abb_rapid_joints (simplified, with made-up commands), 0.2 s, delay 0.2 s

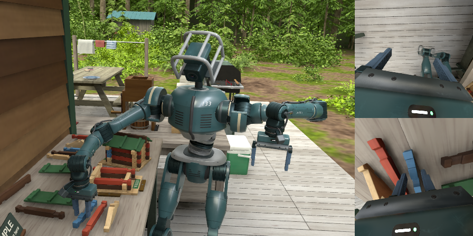R joints 68 32 -64 53 -112 91 13, 594 -306 28, -2 0 -100, 7 -100 -1, 37. L joints 142 76 -127 117 106 -97 38, 362 357 238, 0 0 -100, 0 -100 0, 110. Torso joints 385. Base. Camera 1470 300 722, -92 -26 -29, -28 96 4
T_ROB_R: MoveAbsJ [68.0,31.9,-64.0,53.1,-112.4,90.6,12.9], v10, fine, tool0;
T_ROB_R: g_MoveTo 37.2;
T_ROB_L: MoveAbsJ [141.9,75.9,-127.4,116.8,106.3,-96.8,38.0], v10, fine, tool0;
T_ROB_L: g_MoveTo 110.0;
Set_torso [384.9];
Set_base [0.0,0.0,0.0];

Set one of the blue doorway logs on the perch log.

T_ROB_R: MoveAbsJ [66.9,31.4,-64.3,51.9,-112.8,88.8,12.4], v30, fine, tool0;
